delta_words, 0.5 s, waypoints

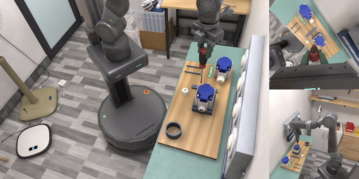R 180 634 675, 0 100 0, 55 0 -84, 31. Base. Camera 1750, -11 77 63, 99 15 0

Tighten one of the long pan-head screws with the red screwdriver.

R left 1 down 1 ccw 50 tipright 1 close 31 B500500500
